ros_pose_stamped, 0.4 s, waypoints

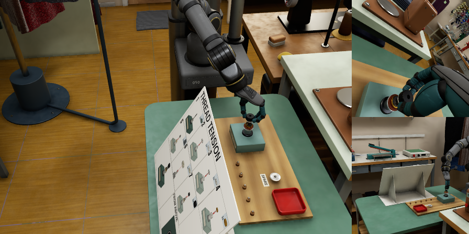R 511 70 120, 0 -2 -100, 55 83 -1, 17, tips 12 23 104, 20 53 105, 6 54 105. Base. Camera 1277 -230 840, -74 7 -67, 11 99 -2
pose: {position: {x: 0.5111, y: 0.0697, z: 0.1197}, orientation: {x: 0.288, y: 0.958, z: -0.007, w: 0.002}}
gripper: {position: 0.0174}
thumb: {thumb_x: 0.0121, thumb_y: 0.0231, thumb_z: 0.1044}
index: {index_x: 0.0201, index_y: 0.0526, index_z: 0.1046}
middle: {middle_x: 0.0057, middle_y: 0.0536, middle_z: 0.1046}
base: {forward: 0.0000, left: 0.0000, turn_left: 0.000}

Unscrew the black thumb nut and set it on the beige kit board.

pose: {position: {x: 0.5119, y: 0.0686, z: 0.1213}, orientation: {x: 0.245, y: 0.969, z: 0.001, w: 0.001}}
gripper: {position: 0.0030}
thumb: {thumb_x: 0.0143, thumb_y: 0.0393, thumb_z: 0.0994}
index: {index_x: 0.0191, index_y: 0.0468, index_z: 0.1037}
middle: {middle_x: 0.0045, middle_y: 0.0462, middle_z: 0.1018}
base: {forward: 0.0002, left: 0.0002, turn_left: -0.001}
